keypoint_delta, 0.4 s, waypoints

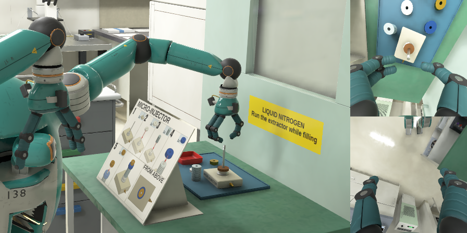R -239 371 1074, 0 100 0, 60 0 80, 126, tips 0 -75 146, 12 74 147, -12 74 147. L 181 543 1751, -1 100 0, 78 1 63, 46, tips 0 32 130, 12 -31 131, -12 -31 131. Base. Camera 696, 1 26 97, 100 -3 0

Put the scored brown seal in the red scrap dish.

R500500500 L500604501504499502496499497t500500500i500500500m500500500 B500500500
